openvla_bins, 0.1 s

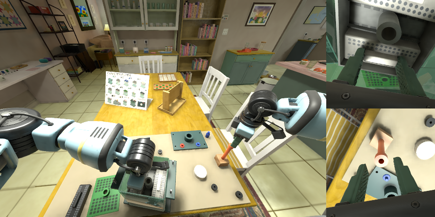R 321 145 483, 0 78 62, -64 48 -60, 40. L -102 288 444, -20 75 63, -15 62 -77, 49. Base. Camera 618, 0 -78 -62

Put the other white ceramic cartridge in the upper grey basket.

128 128 128 128 128 128 93 128 128 128 128 128 128 91 128 128 128
